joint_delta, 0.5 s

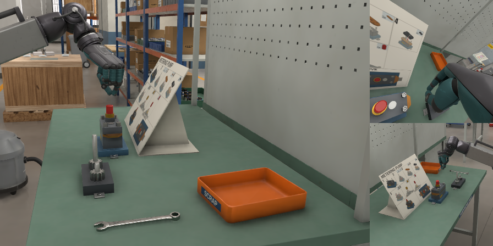R joints -31 111 162 -31 -89 52, 670 268 196, 0 0 -100, 89 -45 0, 0, tips 17 39 118, 18 53 120, 7 34 83, -8 31 75, -18 31 67. Torso joints 513. Base. Camera 848 -760 388, 3 96 -26, 100 -2 3

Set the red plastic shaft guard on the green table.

R417473525468465607513t499485505i497517503m500502504r500501503l500501504 B500500500
